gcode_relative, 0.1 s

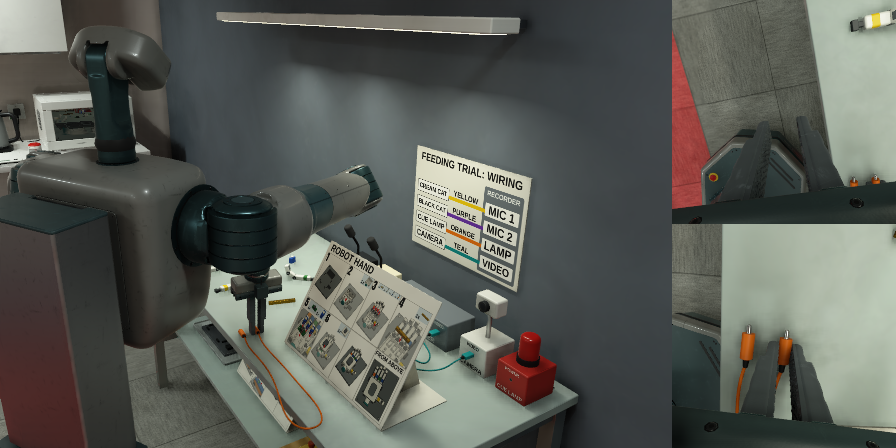R 526 69 814, 6 8 -99, 82 -57 0, 13. L 499 296 939, 4 7 -100, 83 -55 0, 29. Base. Camera -633 -767 1638, 84 43 -34, 46 -89 1

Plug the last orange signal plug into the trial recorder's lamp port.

T1 G91 G1 X0.0 Y-0.1 Z6.0 A0.0 B0.0 C0.0 S0.0
